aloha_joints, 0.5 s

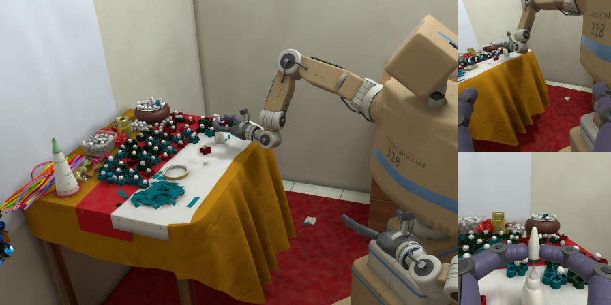R joints -48 117 3 110 -14 -98 -110, 415 -683 100, 51 -85 10, -86 -52 -1, 9, tips 0 -14 130, 0 12 131. L joints 34 49 -19 121 -58 38 140, 305 106 131, -16 -99 -7, -98 16 -13, 126, tips 0 75 146, 0 -74 147. Torso joints 306. Camera 945 878 869, -30 -82 -49, -92 38 -8
[0.593, 0.851, -0.323, 2.109, -1.007, 0.670, 2.437, 1.00, 0.000, 0.075, 0.146, 0.000, -0.074, 0.147, -0.834, 2.036, 0.051, 1.927, -0.240, -1.711, -1.928, 0.07, 0.000, -0.014, 0.130, 0.000, 0.012, 0.131, 0.306]

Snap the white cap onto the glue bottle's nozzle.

[0.592, 0.851, -0.323, 2.109, -1.006, 0.670, 2.437, 1.00, 0.000, 0.075, 0.146, 0.000, -0.074, 0.147, -0.974, 2.057, 0.111, 1.875, -0.194, -1.724, -1.906, 0.00, 0.000, -0.011, 0.129, 0.000, 0.008, 0.130, 0.306]
